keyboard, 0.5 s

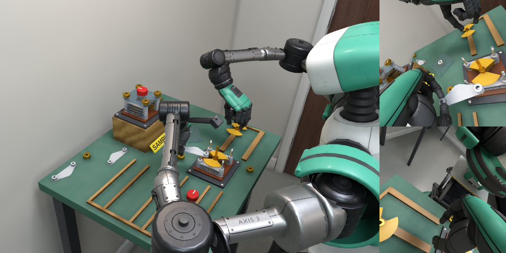R 195 607 907, -1 100 0, 87 1 -50, 14, tips 15 26 124, 15 67 126, 6 43 75, -10 40 66, -22 39 60. L 26 620 775, 0 100 1, -12 1 -99, 3, tips 18 -33 107, 18 -57 108, 7 -45 63, -10 -42 56, -22 -42 51. Base. Camera 709, 5 57 82, 100 -8 0

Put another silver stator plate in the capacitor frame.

L> d51 f6 w15 e9 x3
